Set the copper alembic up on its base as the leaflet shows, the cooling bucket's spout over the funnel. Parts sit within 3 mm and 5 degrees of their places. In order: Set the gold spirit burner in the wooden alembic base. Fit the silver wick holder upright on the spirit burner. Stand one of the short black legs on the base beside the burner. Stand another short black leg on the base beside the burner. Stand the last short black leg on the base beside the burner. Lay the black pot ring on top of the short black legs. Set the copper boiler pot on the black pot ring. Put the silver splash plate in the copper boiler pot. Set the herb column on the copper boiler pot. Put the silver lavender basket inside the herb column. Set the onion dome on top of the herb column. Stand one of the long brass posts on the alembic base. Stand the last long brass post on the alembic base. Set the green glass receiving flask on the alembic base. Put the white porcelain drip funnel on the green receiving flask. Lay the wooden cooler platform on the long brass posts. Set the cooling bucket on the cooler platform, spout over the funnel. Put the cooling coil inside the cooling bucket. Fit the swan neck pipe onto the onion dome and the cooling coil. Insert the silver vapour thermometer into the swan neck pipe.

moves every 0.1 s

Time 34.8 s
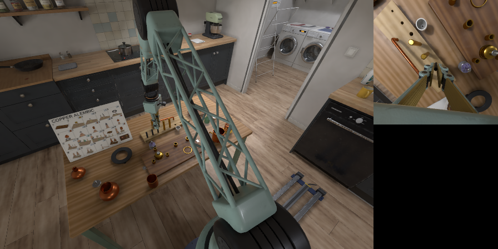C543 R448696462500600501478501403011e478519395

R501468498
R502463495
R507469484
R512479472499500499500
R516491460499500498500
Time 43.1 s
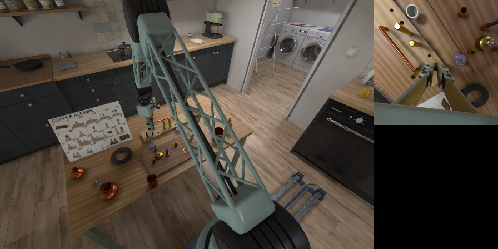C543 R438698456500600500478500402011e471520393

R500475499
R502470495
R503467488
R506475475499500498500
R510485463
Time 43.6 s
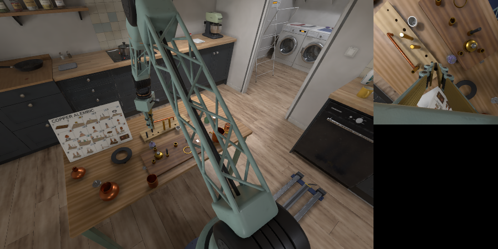C543 R440684448501600500478501403011e474507385

R512492454499500497500
R514495449498500497500
R513498451498500496500
R512503456497500496500
R508514467
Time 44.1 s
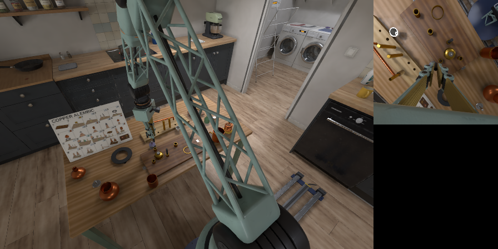C543 R446682425504600501478502403011e473496374

R506523479
R503523490
R501515497
hold
R500502500
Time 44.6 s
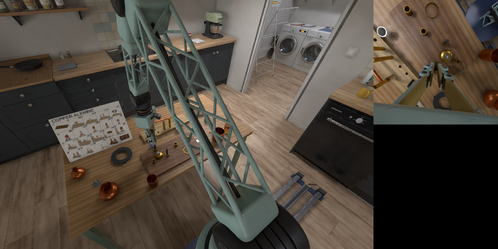C543 R448691419506600498478500403011e470501377

hold
hold
hold
hold
R499500499501500503500
R499500499502500505500
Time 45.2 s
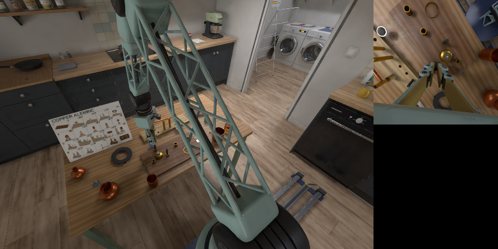C543 R447691419504600499478500403011e470500377

R500502500502500504500
R501506500501500502500
R500509500
R500510500
R500512500
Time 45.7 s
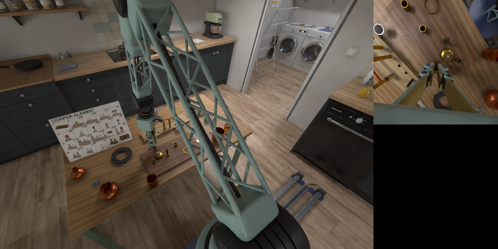C543 R447695419501600501478501403011e471502378

R500513500
R500510500
R500505500
hold
hold
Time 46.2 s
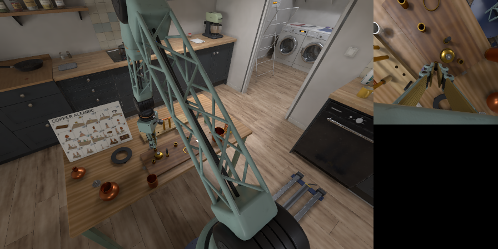C543 R447699419501600501478501403011e469505380

R500500500500500500510
R500500500500500500509
hold
hold
hold
hold
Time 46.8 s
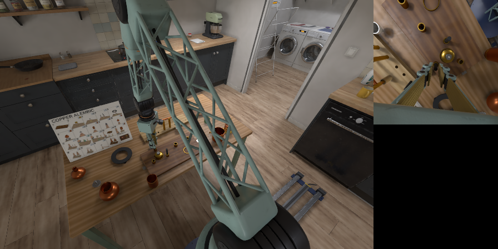C543 R447699419501600501478501403020e469505380

hold
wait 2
R500493500
R500485500
R500473500
R499467502
